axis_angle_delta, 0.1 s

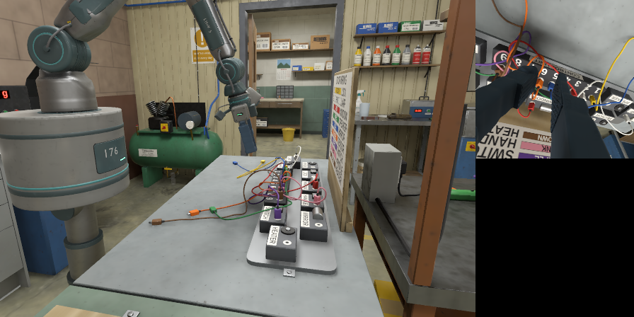R 573 143 1035, 23 11 -97, -14 99 8, 23. Base. Camera 735 -749 1237, -22 94 -25, 97 22 -2

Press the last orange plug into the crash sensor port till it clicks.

position: -3.5 -3.5 -0.6; rotation: -0.27 0.81 0.52 21.1; gripper: 2.6
base: 0.0 0.0 0.0
